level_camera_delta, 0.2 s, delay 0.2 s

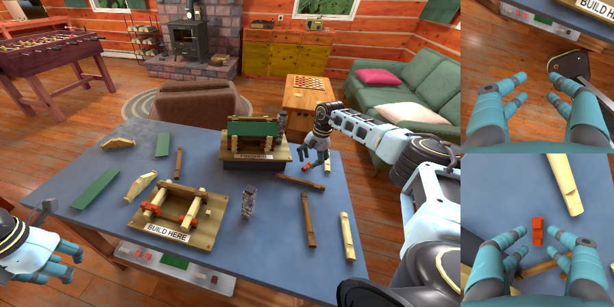R 324 524 539, 0 100 0, 65 0 -76, 30, tips 19 -23 131, 19 23 131, -19 23 131, -19 -23 131. L -352 432 123, 0 100 0, 100 0 2, 31, tips 18 24 131, 19 -23 131, -19 -24 131, -19 24 131. Base. Head -23 42. Camera 572, 0 67 74, 100 0 0

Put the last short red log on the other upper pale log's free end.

R501510500500500500502t500499500i500501500m500500500r500499500 L500500500500500500501t500500500i500500500m500500500r500501500 B500500500
